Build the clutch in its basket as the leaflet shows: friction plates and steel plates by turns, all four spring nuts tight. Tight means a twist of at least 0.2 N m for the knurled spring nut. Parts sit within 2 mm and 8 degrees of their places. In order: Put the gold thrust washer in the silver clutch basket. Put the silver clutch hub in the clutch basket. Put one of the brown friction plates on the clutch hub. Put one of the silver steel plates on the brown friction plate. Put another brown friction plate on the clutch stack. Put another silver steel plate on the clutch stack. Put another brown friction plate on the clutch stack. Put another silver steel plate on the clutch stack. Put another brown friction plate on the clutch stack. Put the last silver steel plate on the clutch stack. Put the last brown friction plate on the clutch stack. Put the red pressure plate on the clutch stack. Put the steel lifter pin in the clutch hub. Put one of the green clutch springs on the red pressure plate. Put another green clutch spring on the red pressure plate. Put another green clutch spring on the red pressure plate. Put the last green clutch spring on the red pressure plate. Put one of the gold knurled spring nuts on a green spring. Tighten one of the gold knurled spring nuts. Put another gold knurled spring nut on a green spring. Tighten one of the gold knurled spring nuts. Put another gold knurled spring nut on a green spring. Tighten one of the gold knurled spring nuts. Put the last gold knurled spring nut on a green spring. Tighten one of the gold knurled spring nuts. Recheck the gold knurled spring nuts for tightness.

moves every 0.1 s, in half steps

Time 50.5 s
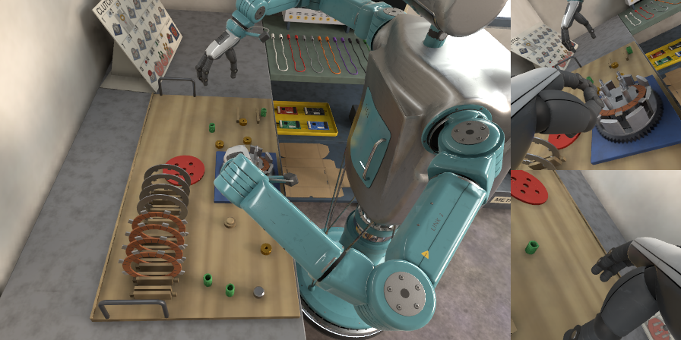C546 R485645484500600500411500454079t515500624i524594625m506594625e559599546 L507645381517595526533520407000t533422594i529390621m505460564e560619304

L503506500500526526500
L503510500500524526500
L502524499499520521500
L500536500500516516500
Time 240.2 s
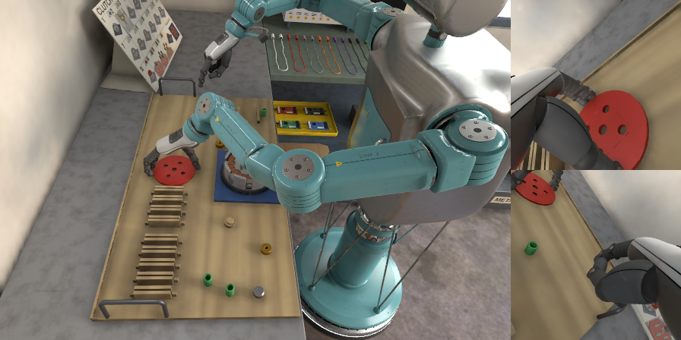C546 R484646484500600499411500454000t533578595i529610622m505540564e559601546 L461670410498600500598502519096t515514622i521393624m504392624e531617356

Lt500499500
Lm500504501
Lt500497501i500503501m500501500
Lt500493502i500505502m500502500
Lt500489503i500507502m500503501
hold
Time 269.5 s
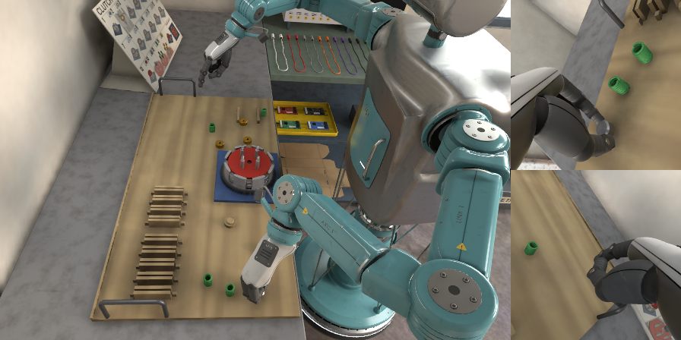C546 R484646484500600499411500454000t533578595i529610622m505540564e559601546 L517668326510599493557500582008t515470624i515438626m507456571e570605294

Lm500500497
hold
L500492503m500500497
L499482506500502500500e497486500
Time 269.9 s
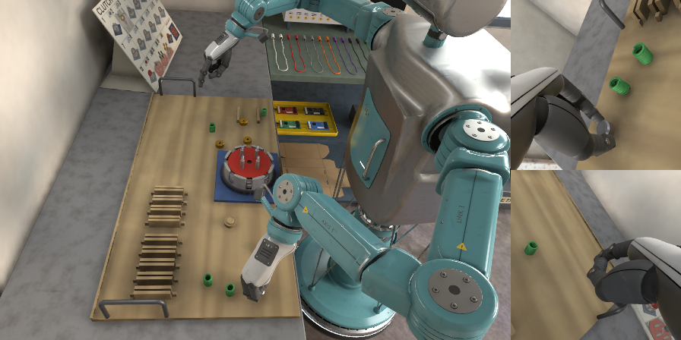C546 R484646484500600499411500454000t533578595i529610622m505540564e559601546 L516666327510599493557500582008t515470625i515438626m507456567e570604294

L498468520500506500500
L496456537500512500500
L495450558500520500500
L496448575500524500500
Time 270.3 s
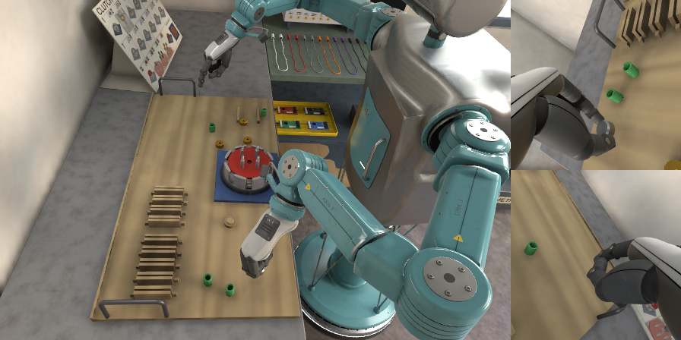C546 R484646484500600499411500454000t533578595i529610622m505540564e559601546 L516657336509599492566500575008t515470625i515438626m507456566e566601296

L495446583500526500500
L493446587500528500500e446464538
L493448587500528500500e445438547
L493450587500528500500e449426554
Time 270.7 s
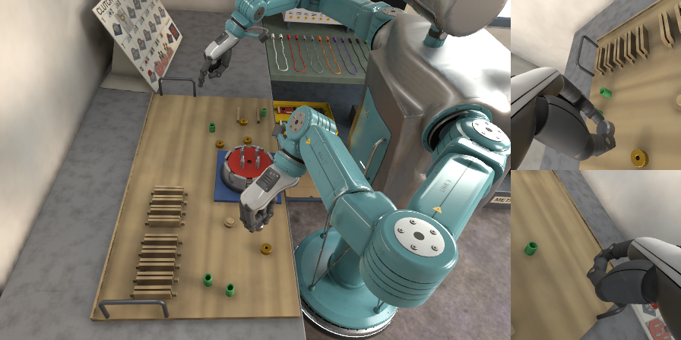C546 R484646484500600499411500454000t533578595i529610622m505540564e559600546 L514647352507599491578501562008t515470625i515438626m507456566e555593304

L493460590499530498500e451438557
L493472593500532497500e454458560
L492486596502532499500e455476562
L492494599501532502500
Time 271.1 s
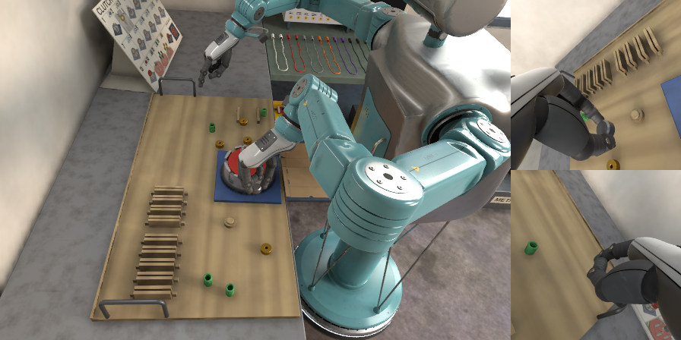C546 R484646484500600499411500454000t533578595i529610622m505540564e559600546 L512640375505599488592500540008t515470625i515438626m507456566e545583317

L492498602501532502500
L492502602502532499500
L492502599502534499500
L494504595501532502500e473496565
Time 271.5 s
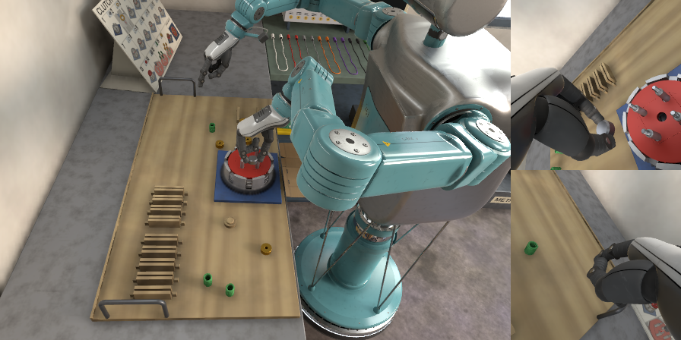C546 R484646484500600500411500454000t533578595i529610622m505540564e559600546 L511641397502599488599500517008t515470625i515438626m507456566e536583332

L496518578501526502500
L495530558500520500500
L497532531
L499528511503504500500
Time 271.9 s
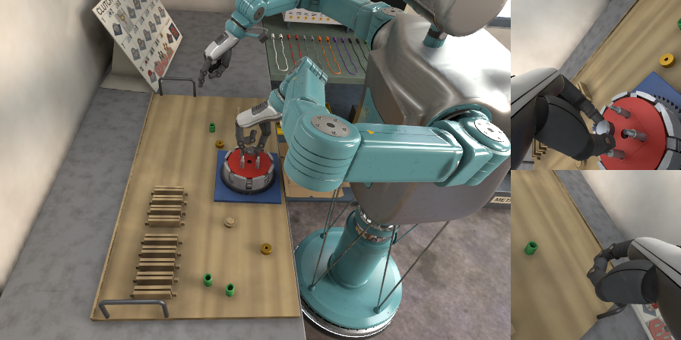C546 R484646484500600499411500454000t533578595i529610622m505540564e559600546 L510646407501599487600500505008t515470625i515438626m507456566e532585342

L500518503
L500506500
hold
hold
L500506500
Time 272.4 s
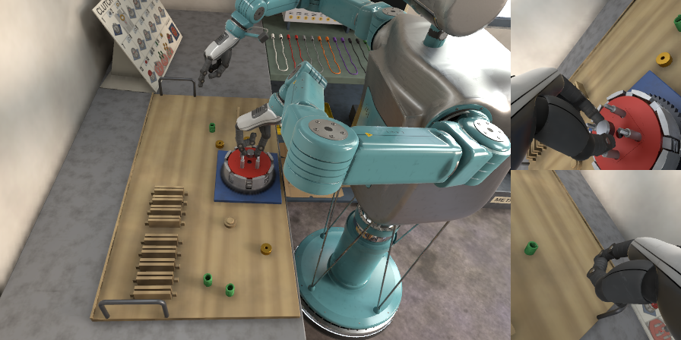C546 R484646484500600499411500454000t533578595i529610622m505540564e559600546 L510648407500599488600500505008t515470625i515438626m507456566e532587342

L500514500
L500522500
L500522500
L500518500499500498500
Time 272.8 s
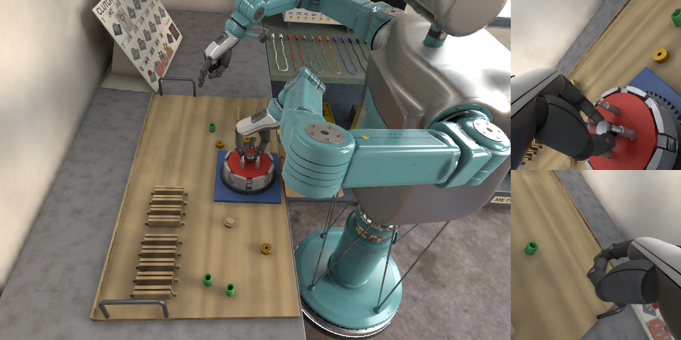C546 R484646484500600499411500454000t533578595i529610622m505540564e559600546 L510652407501599488600500505008t515470625i515438626m507456566e531589342

L500512500t501495499i500505499
Lt500498500i500502500
L500502500t500501500i500499500
Lt500501500
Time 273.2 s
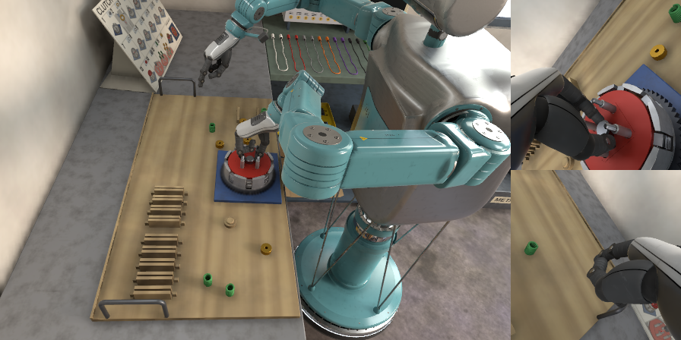C546 R484646484500600499411500454000t533578595i529610622m505540564e559600546 L510654407501599488600499505009t515471625i515437626m507456566e531590342

Lt500502500i500498500
Lt500502500i500498500
Lt500505500i500494500m500500501
Lt500503499i500496499m500500502
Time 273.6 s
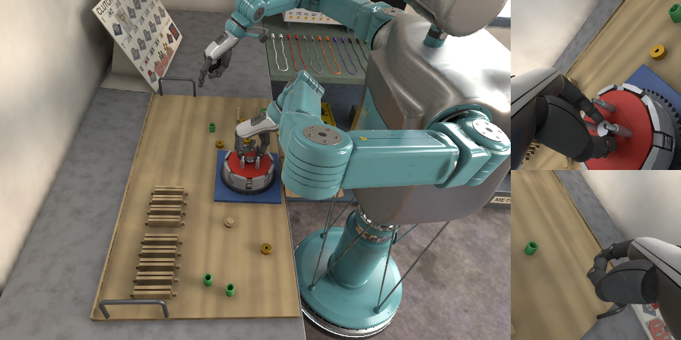C546 R484646484500600499411500454000t533578595i529610622m505540564e559600546 L510654407501599488600499505014t515474625i515434626m507456567e531590342

Lm500499504
hold
Lm500500502
Lt500499500m499500502
hold
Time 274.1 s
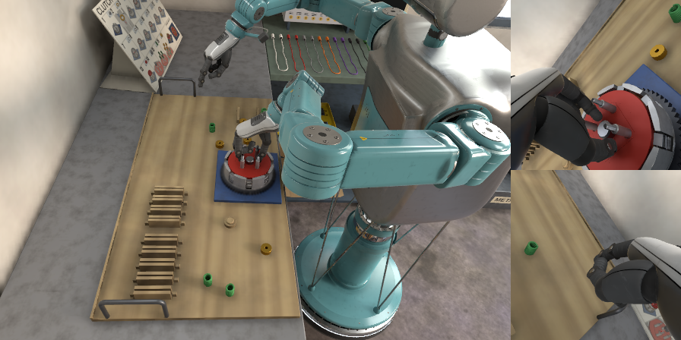C546 R484646484500600499411500454000t533578595i529610622m505540564e559600546 L510654407501599488600499505016t515475624i515431625m506455571e531590342

Lm500500502
Lm500500502
L500498500
L500490500m500500501
L500480500m500501501
L500466500e504472499
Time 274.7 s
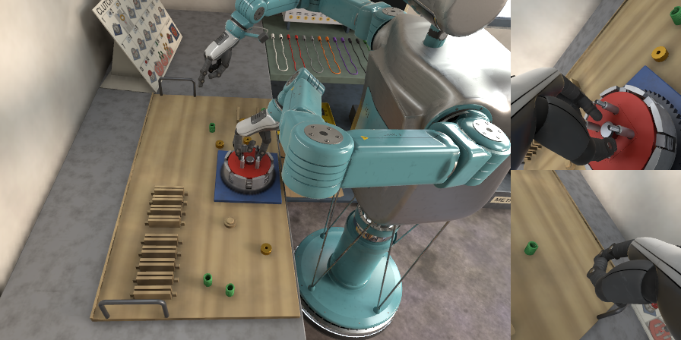C546 R484646484500600499411500454000t533578595i529610622m505540564e559600546 L510652407501599488600500505016t515474624i515431625m506456573e531589342

L500456500
L500460500m500500501
L500472500
hold
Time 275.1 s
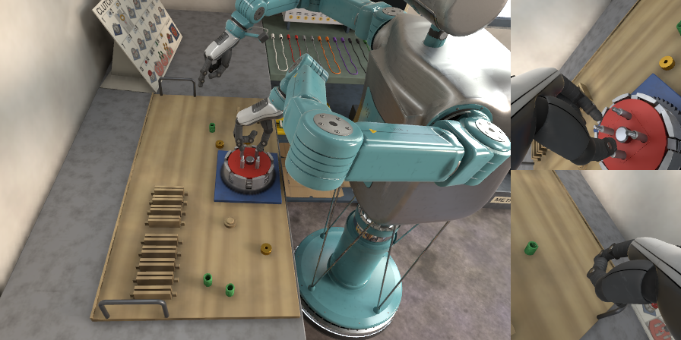C546 R484646484500600499411500454000t533578595i529610622m505540564e559600546 L510644407501599488600499505016t515474624i515431625m506457574e532584342

L500496500
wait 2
Lt500501501i500498501
Lt500509502i501490502m499499509
Lt500522502i501478502m498486535
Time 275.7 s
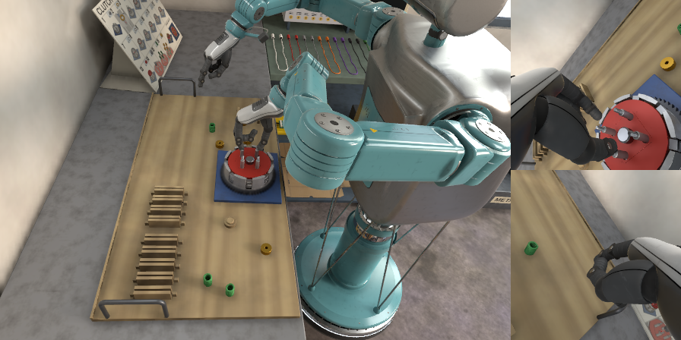C546 R484646484500600499411500454000t533578595i529610622m505540564e559600546 L510643407501599488600499505020t515477625i516428626m506457577e532584342

Lt500530499i504471499m499463547
Lt500528497i507475497m499442538
Li506485497m502457516
Li504494498m502474501
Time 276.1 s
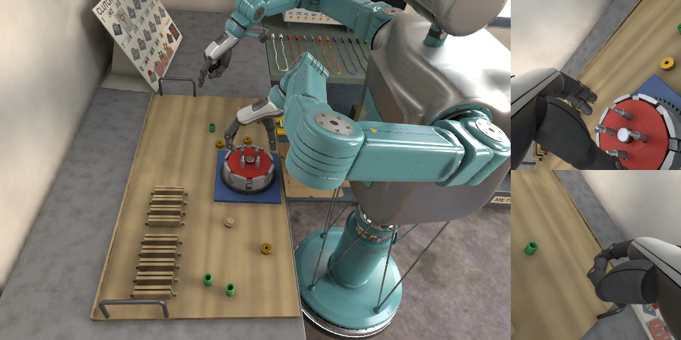C546 R484646484500600499411500454000t533578595i529610622m505540564e559600546 L510643407501599488600499505093t515509624i522396625m505405626e532584342

Lm501488499
Li501499500
hold
Lm500499500
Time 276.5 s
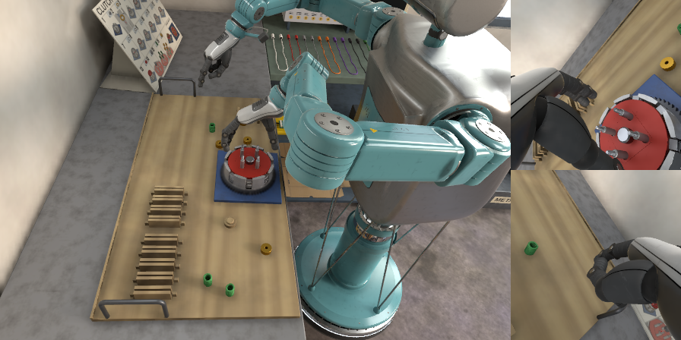C546 R484646484500600499411500454000t533578595i529610622m505540564e559600546 L510643407501599488600499505096t515512623i524394624m506394625e532584342

hold
hold
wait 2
L496500485501496502500t500493501i500505501m500503500
L491500469501490502500t500488501i500511501m500509500
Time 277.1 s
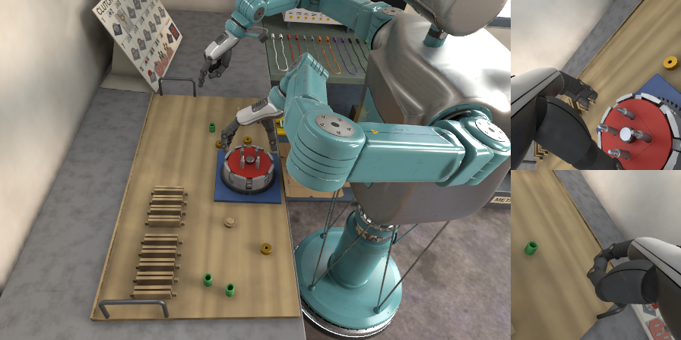C546 R484646484500600499411500454000t533578595i529610622m505540564e559600546 L509643405501599488600500507096t515508624i524398625m506395625e533584341

L485500443503484500500t500485501i500514501m500512500
L479500419504476502500t500488500i500512500m500512500
L476500404504472502500t500488500i500511500m500512500e532500428
L475500399504470502500t500487500i500511500m500512500
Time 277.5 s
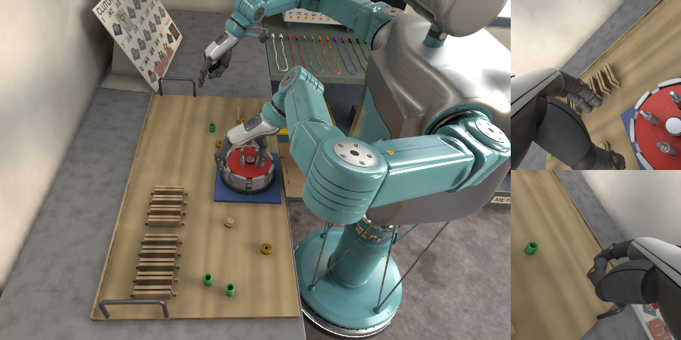C546 R484646484500600499411500454000t533578595i529610622m505540564e559601546 L505643388501600492597501524064t515491624i523414626m506411625e537585328

L474500398504470502500t500486500i500511500m500512500
L473500396504468502500t500489500i500511500m500512500
L473500396504468502500t500492500i500511500m500512500
L473502396503470503500t500498500i500505500m501505500e546504445
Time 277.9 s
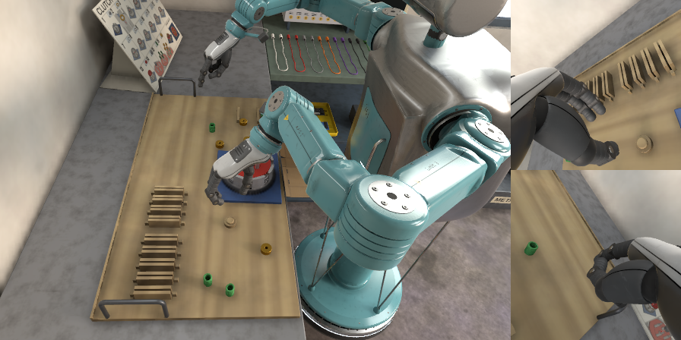C546 R484646484500600499411500454000t533578595i529610622m505540564e559601546 L499643366502600496589500546036t515478625i524428626m506426625e547587313

L474506398503470503500t500498500i500504500m501505500
L474512400504470502500m500501500
L476528404504470502500t501496499i500504499m500503499
L477540408503472503500t500499500i500501500m500501500
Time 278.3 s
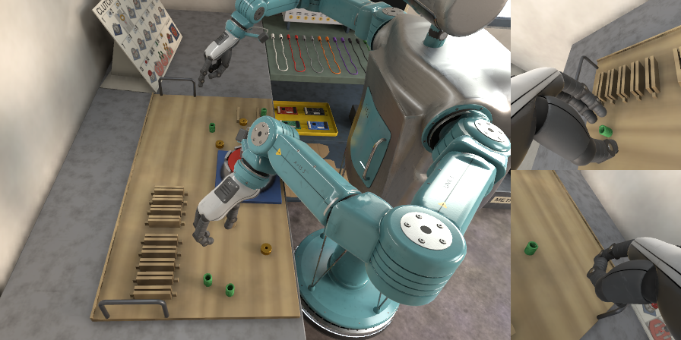C546 R484646484500600499411500454000t533578595i529610622m505540564e559600546 L494646347501600499578500563032t515477624i523431625m506429625e556590303

L480548421501476502500i500499500m500502500
L483552434501482502500e514518489
L488544456501488502500
L494530477501492502500
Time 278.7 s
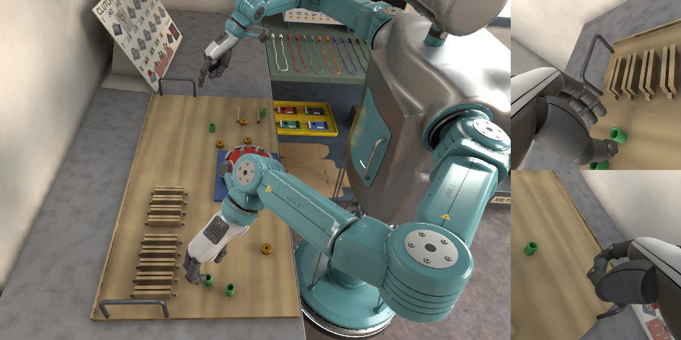C546 R484646484500600499411500454000t533578595i529610622m505540564e559600546 L491657332500600500568499573032t515477625i524430625m506430625e560594300

L498516491
hold
hold
hold
L500506500
